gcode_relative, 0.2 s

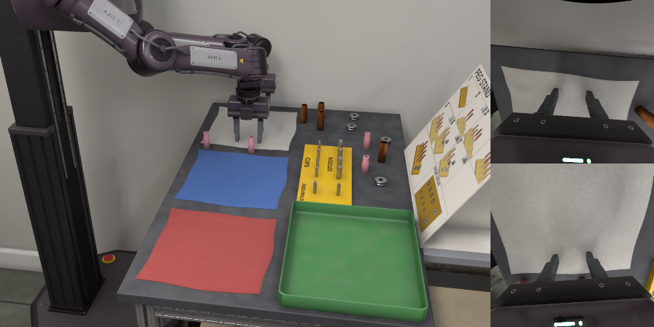R 452 108 843, 0 0 -100, 100 1 0, 53. L 451 283 843, 0 0 -100, 100 0 0, 53. Base. Camera 679 -1306 1604, -14 85 -51, 99 16 -1

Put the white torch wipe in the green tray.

T1 G91 G1 X0.0 Y0.1 Z-1.2 A0.0 B0.0 C0.0 S47.0
T2 G91 G1 X-0.3 Y-0.1 Z-2.0 A0.0 B0.0 C0.0 S47.0
